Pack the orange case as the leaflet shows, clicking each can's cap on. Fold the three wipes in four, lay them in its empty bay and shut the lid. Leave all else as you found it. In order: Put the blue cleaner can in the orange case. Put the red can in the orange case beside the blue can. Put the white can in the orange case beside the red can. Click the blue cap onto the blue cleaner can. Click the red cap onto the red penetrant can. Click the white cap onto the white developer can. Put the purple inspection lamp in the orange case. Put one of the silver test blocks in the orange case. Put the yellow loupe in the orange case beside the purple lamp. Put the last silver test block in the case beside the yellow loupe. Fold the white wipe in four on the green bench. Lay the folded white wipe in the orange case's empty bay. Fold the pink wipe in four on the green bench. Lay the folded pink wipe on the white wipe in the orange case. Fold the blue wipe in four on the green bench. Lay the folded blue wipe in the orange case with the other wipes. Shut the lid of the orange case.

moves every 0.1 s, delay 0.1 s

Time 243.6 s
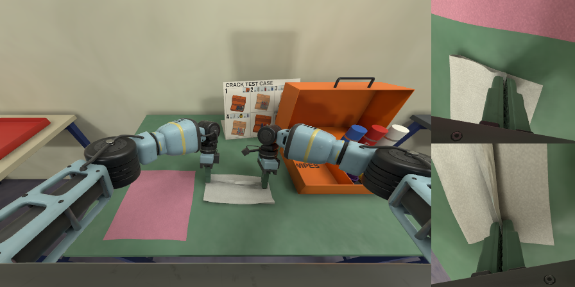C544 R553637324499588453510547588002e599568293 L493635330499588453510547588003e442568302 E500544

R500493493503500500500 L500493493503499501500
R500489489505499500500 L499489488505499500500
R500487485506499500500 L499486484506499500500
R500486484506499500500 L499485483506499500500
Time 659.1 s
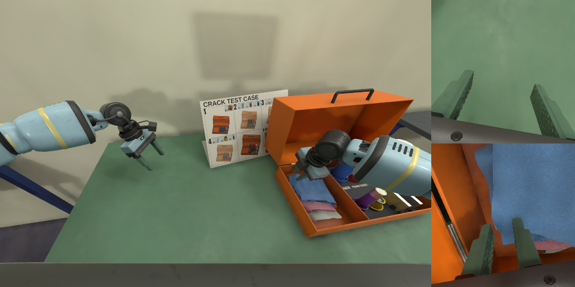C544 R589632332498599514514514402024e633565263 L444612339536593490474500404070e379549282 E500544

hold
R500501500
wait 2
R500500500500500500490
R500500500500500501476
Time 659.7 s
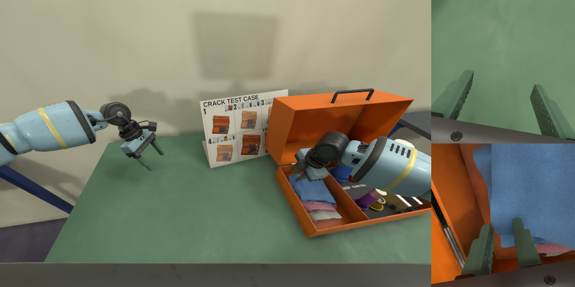C544 R589633332498599514514514402024e632566264 L444612339536593490474500404070e380549282 E500544

hold
hold
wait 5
R499499500
R497498500
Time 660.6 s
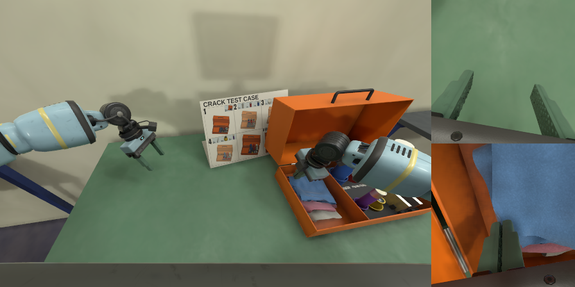C544 R589633332498599514514514402002e633566263 L444612339536593490474500404070e380549282 E500544

R496497499
R495497499500500499500
R495498499
R494500498
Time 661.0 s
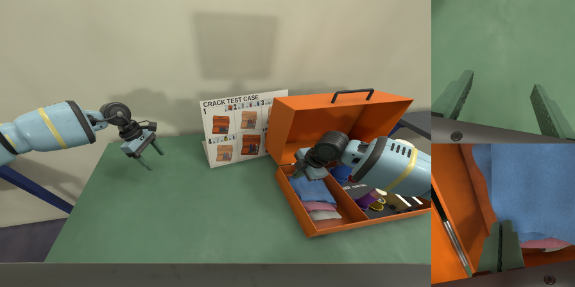C544 R587632332498599514514514402002e632566264 L444612339536593490474500404070e379549282 E500544

R495501498
R495502499
R496502499
R496502499
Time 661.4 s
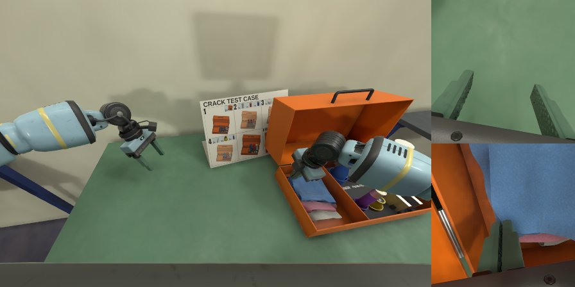C544 R584633331498599514514514402002e631566265 L444612339536593490474500404070e379549282 E500544

hold
hold
hold
R499502500503500501500
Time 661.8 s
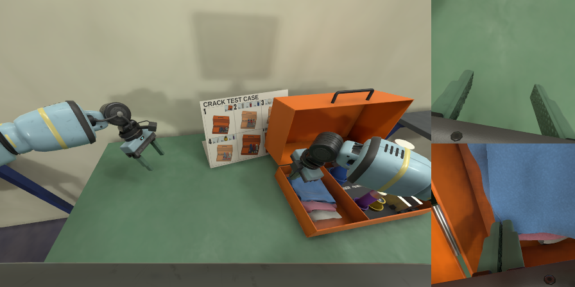C544 R584633331499599514514514402002e631566265 L444612339536593490474500404070e380549282 E500544

R498505499505500502500
R498506499506500502500
R499506500505500501510
R498504502503500500508
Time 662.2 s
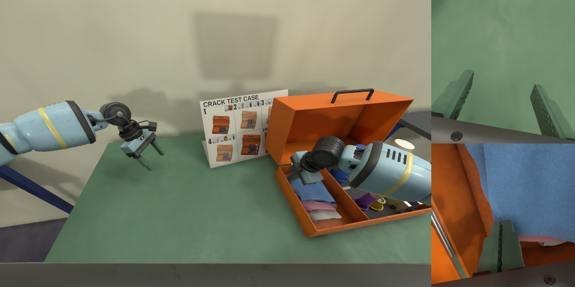C544 R583635331497598520514520403002e633567263 L444612339536593490474500404070e379549282 E500544

R498502503501500500504
R499501503
R499501503
R499501503
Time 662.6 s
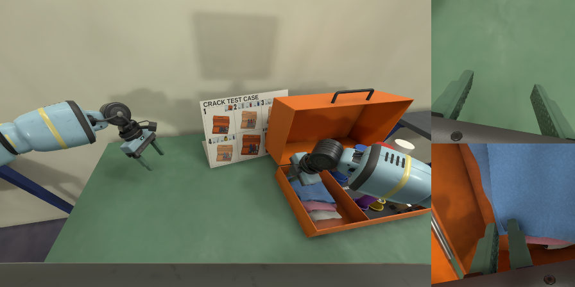C544 R583636332497597522514523404013e632568263 L444612339536593490474500404070e380549282 E500544

R499501504
R499500503
R499499502
R500496501e500495502
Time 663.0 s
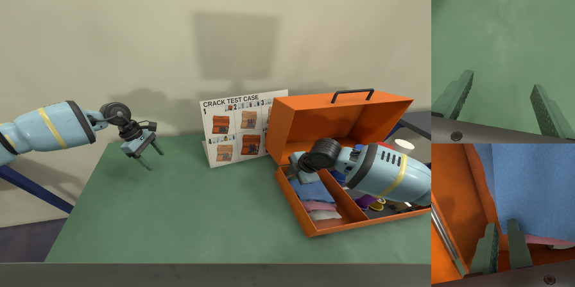C544 R582636333497597522514522404013e631568264 L444612339536593490474500404070e379549282 E500544

R500492500
R501487499
R502484497500500500507
R503480496
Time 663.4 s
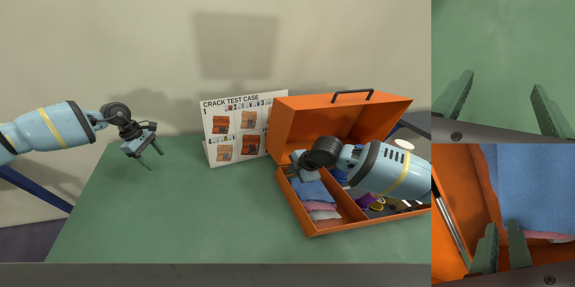C544 R582632333497597522514523404013e633565263 L444612339536593490474500404070e380549282 E500544

R503479494499500500522
R503480491495500499500
R504480488491500498527
R505481485489500498500
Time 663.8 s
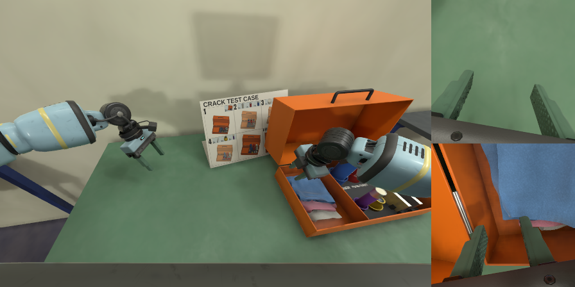C544 R583623330497598518514518403047e634562263 L444612339536593490474500404070e379549282 E500544

R506483482488500498522
R506486480490500498500
R505489482492500498500
R503494489
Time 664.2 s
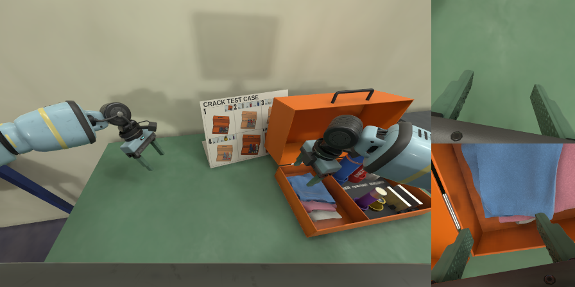C544 R585617323499600504514504401076e634560263 L444612339536593490474500404070e380549282 E500544

hold
hold
hold
hold
R501494500500496500500
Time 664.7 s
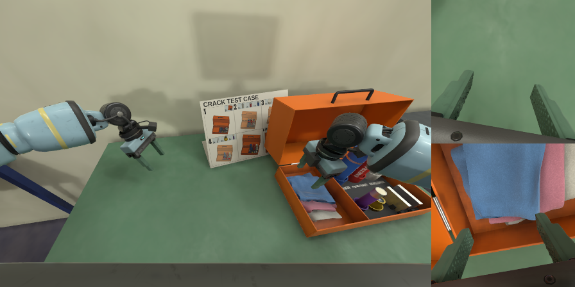C544 R586615320500600500514500401076e635559262 L444612339536593490474500404070e380549282 E500544

R502487500500492500497
R503480500500487499500
R503475499500484499500
R503473500500483500500
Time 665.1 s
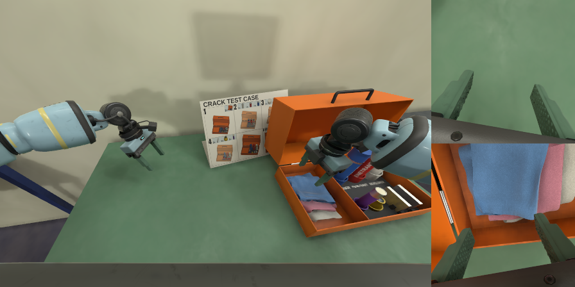C544 R586610321500600500525500403073e635557262 L444612339536593490474500404070e379549282 E500544

R504474500500482500496e501488500
R505478501500482499500
R505481501500482499500
R505484501499482499500
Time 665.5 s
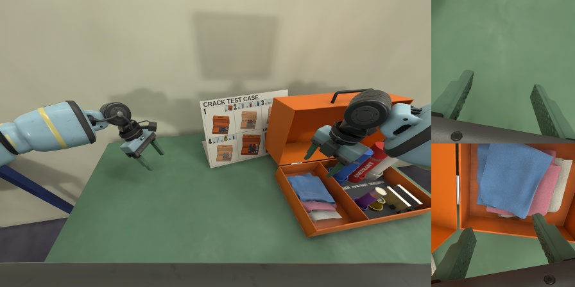C544 R588599321500600500550500413069e635553262 L444612339536593490474500404070e380549282 E500544

R505485501500482500497
R505486501500483500500
R506486501500483499500
R505486501500482499500
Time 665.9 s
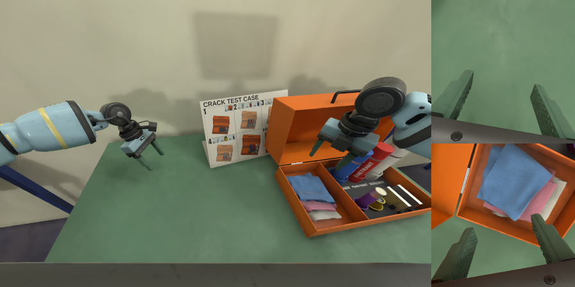C544 R591591321500600500573500432066e636551262 L444612339536593490474500404070e380549282 E500544

R505486501500482500497
R505486501500483500500
R506486502500483499500
R505486502500482499500
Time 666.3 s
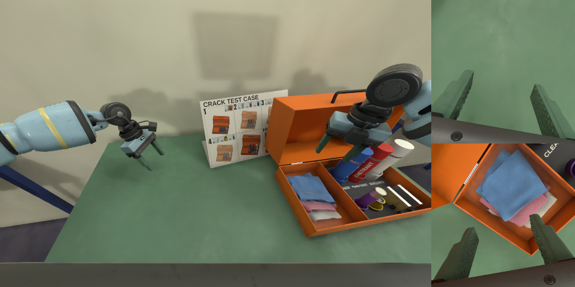C544 R593585322500600500589500454063e636549262 L444612339536593490474500404070e380549282 E500544

R505486501500482500497
R506487502500482499500
R506487504501483499500
R506487505503483499500e501493499
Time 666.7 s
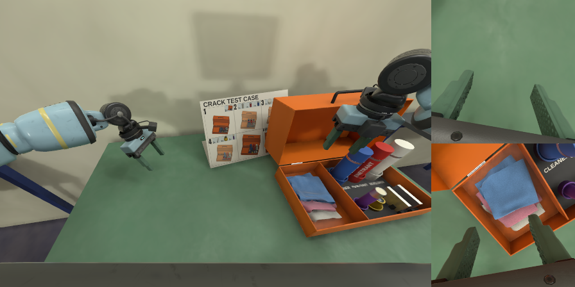C544 R595579323500600500598500480060e635548263 L444612339536593490474500404070e380549282 E500544

R507488506504483498497
R507488506504483498500
R507487507504483498500
R507488507503483498500
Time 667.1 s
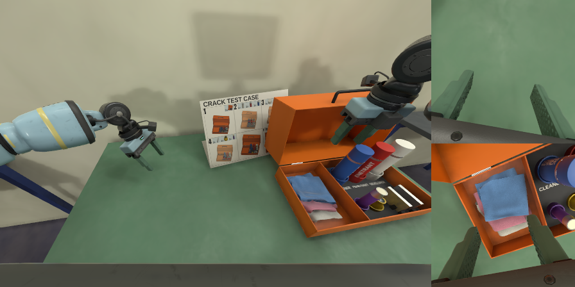C544 R598574324501600505600499502057e636545262 L444612338536593490474500404070e379549282 E500544

R507488507503483499497
R506488507504483499500
R506488507504483498500
R506488507504482498500
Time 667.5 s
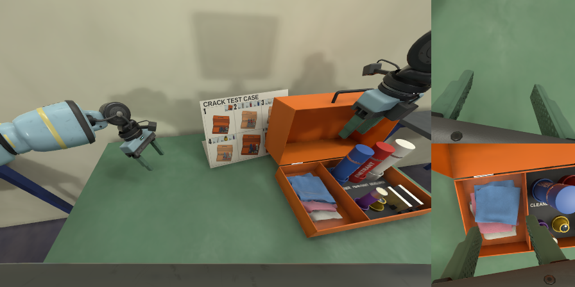C544 R601568328501599511595496531054e636544262 L444612338536593490474500404070e379549282 E500544

R506488507504482498500
R507489507504483499500
R507489507504483499496
R507488508504483498500
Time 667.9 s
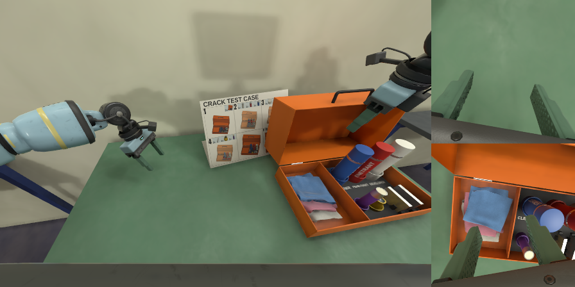C544 R603564330499599516585492552054e636543261 L444612338536593490474500404070e379549282 E500544

R507488509504483498500
R507488511504483497500e498493502
R508489512504483496500
R509489514504484495500
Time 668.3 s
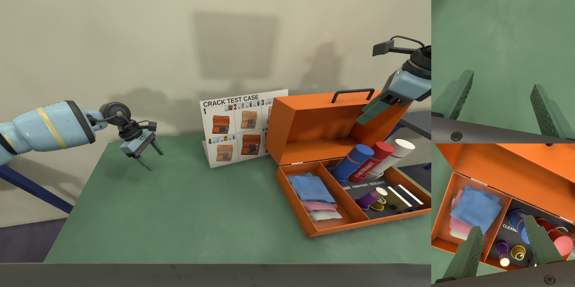C544 R607558335497597522566485574050e635541262 L444612339536593490474500404070e380549282 E500544

R509490515504484495497
R509489515504483495497
R509489514504483495500
R509489514504484496500
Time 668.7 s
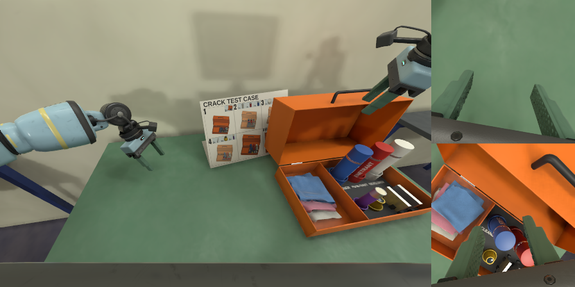C544 R611555341497596526547478585047e634540265 L444612339536593490474500404070e380549282 E500544

R509489515505484496500
R508490516505483495500
R508491517504483495500
R508492520504486492500
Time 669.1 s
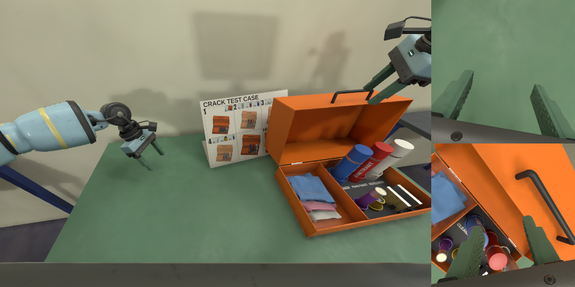C544 R615550348496595532520469593047e631538268 L444612339536593490474500404070e380549282 E500544

R508494524505488489497
R507496528505490486500
R506498529505491486500
R505498524504492489500
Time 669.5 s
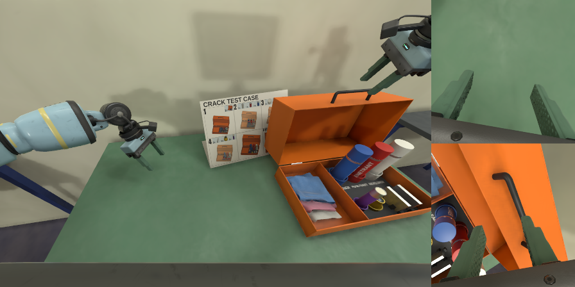C544 R619547359505593537497463593044e626536275 L444612339536593490474500404070e380549282 E500544

R504498517503494492500
R502498509502497495500
hold
hold
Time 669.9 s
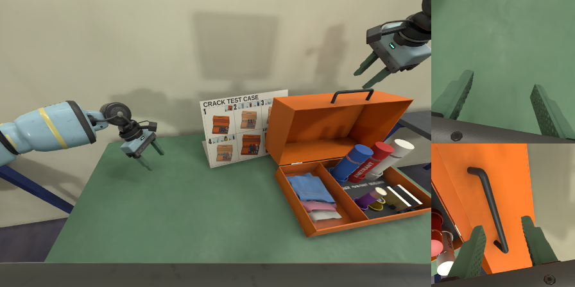C544 R620547365511591541486461591044e624535277 L444612339536593490474500404070e380549282 E500544

hold
E498500
E481500
E452500
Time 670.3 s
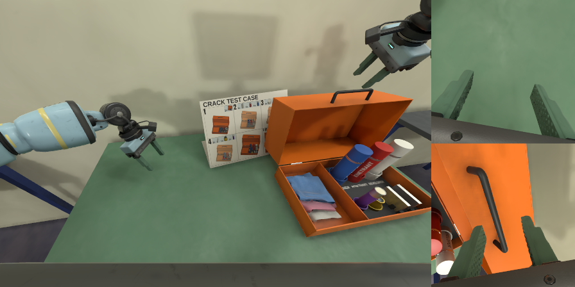C544 R618547367511590541485460591044e623535279 L442612338536593491475500403070e379549280 E499544

E418500
E392500
E380500
E387500
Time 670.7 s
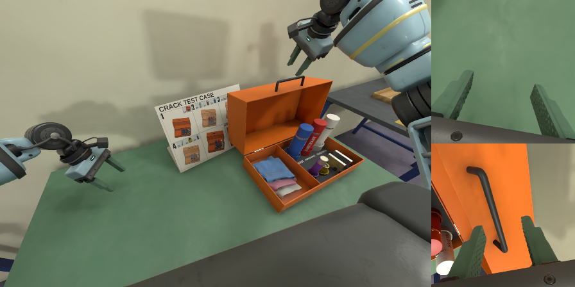C544 R566547398497590543456460581044e600535316 L409612313537593503508500400070e368549238 E480544

E411500
E446500
hold
hold
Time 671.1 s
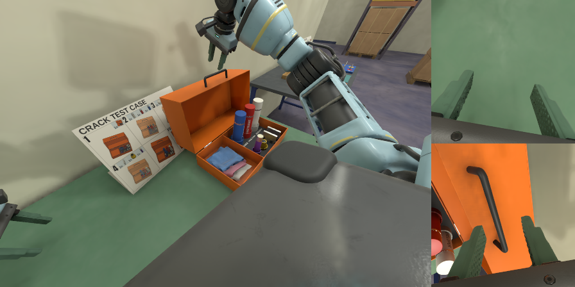C544 R500547410481590538430460559044e560535347 L385612274534593516544500410070e374549189 E459544

hold
hold
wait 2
R500504501
R501508502500501500497
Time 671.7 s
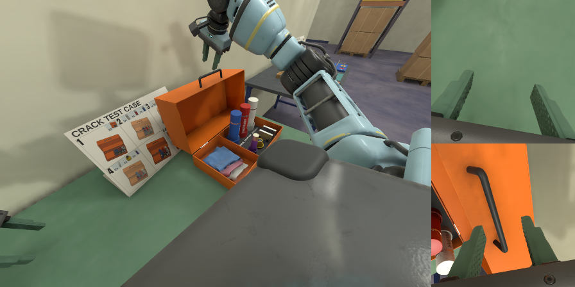C544 R498547410481590538429460558044e559535347 L384612273533593517545500411070e375549188 E458544

R502512502e506503500
R502514502500500501497
R500515503
R499515504500500500495
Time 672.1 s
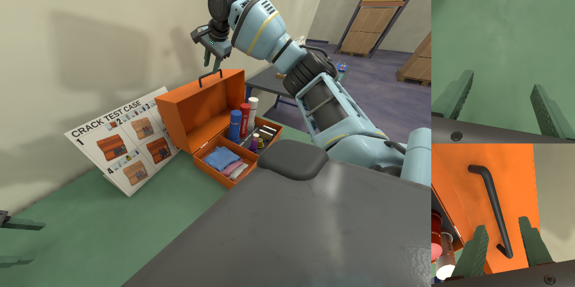C544 R498553411481590539430460559038e562537347 L384612273533593517545500411070e374549188 E458544

R498515506
R497514506500500500497
R497512505
R498508503
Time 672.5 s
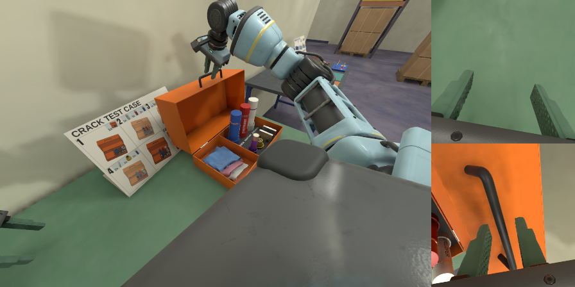C544 R498559414481590538430460559030e561540348 L384612273533593517545500411070e375549188 E458544

R499504502
hold
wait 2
R500500499500500500490
R500500499500500500484
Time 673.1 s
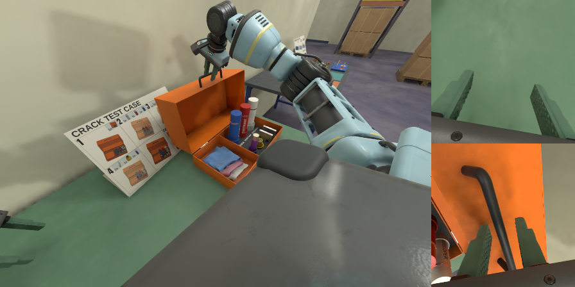C544 R497560414481590539430460559030e561540348 L384612273533593517545500411070e375549188 E458544

hold
hold
hold
R501500499
R502499498
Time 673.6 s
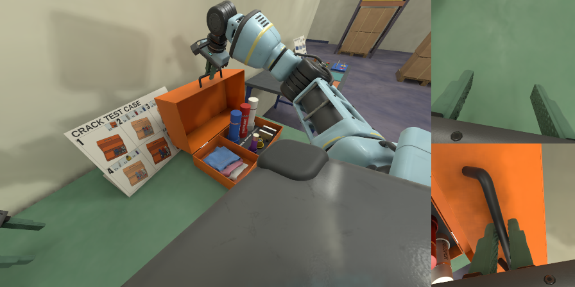C544 R498560414481590539430460559014e562540348 L384612273533593517545500411070e375549188 E458544

R504498497499500501500
R506498495
R509497493500500501500
R512497491500499502500
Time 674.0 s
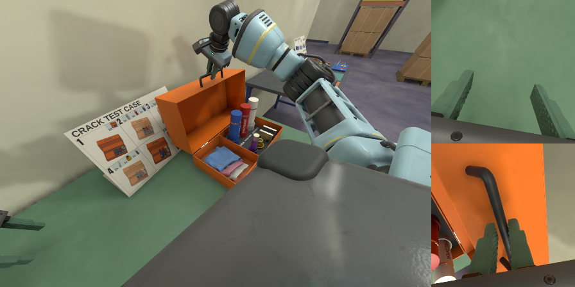C544 R500559412480590538430459559014e565540347 L385612273534593517545500411070e375549187 E458544

R514497489499499502500
R515497488499499502500
R516498487499499502500
R518498486499499503500
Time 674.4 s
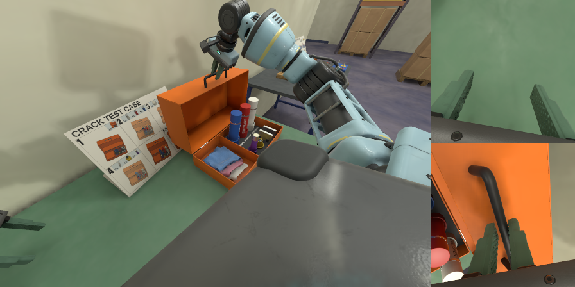C544 R505558407476589537431457558015e573542346 L384612273534593517545500411070e375549188 E458544

R519499485499498503500
R519500485499498502500
R519501485499499502500
R519502485499499503500
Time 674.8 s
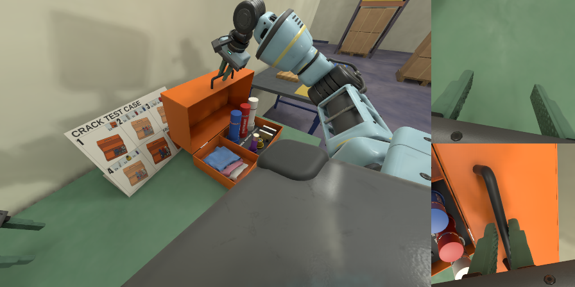C544 R512557401471588536432454557014e583543342 L384612273534593517545500411070e375549188 E458544

R519503485498499503500
R519504485498499502500
R518505485499498502500
R518506485499498502500
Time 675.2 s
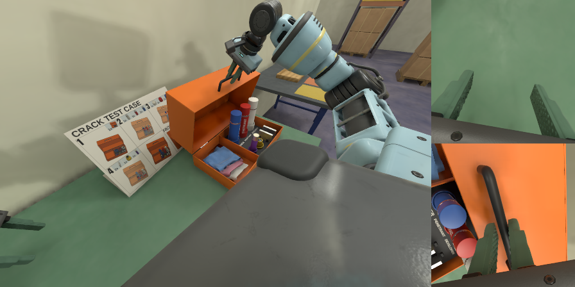C544 R519557395466587535433452557014e591544339 L384612273534593517545500411070e375549188 E458544

R518506486499498502500
R518507486499499502500
R518508486499499502500
R517509486499498503500
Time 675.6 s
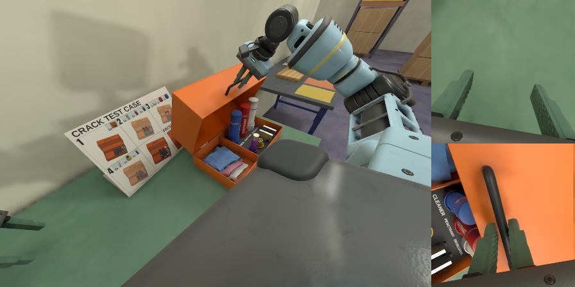C544 R527559388462586534434449555014e604545330 L384612273534593517545500411070e375549188 E458544

R517509486499498503500
R517510486499498502500
R516510487499498502500
R515510487499499503500e519500480
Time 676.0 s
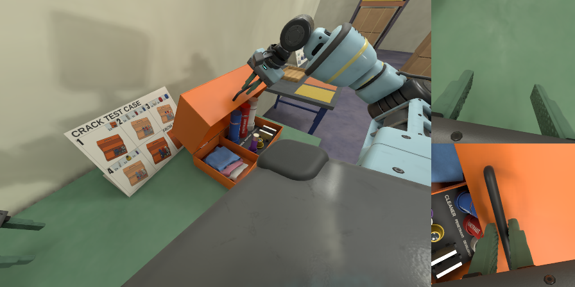C544 R534563382457585532435447554014e613544322 L384612273533593517545500411070e375549188 E458544

R515511487499499503500e517502480
R515511487499498503500
R515512488499498503500
R514512488499498502500
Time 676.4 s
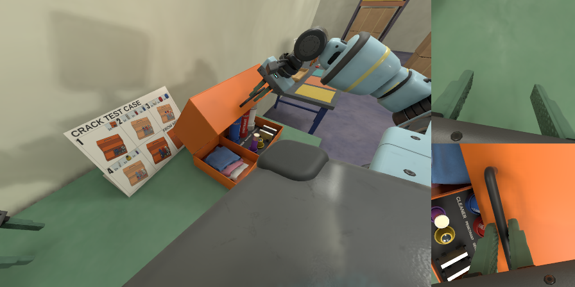C544 R539567377453583530436444553014e619544314 L385612272533593517545500411070e375549187 E458544

R514513489499498502500
R512512490499499502500
R511511491500499502500
R509510493500499502500
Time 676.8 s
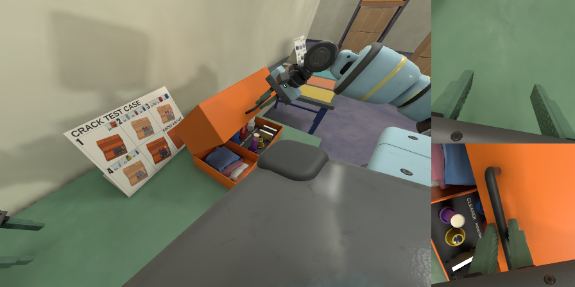C544 R545573372449581528438442552014e626543304 L385612272533593517545500411070e375549187 E458544

R507508495499499502500
R503504497
R501501499
hold
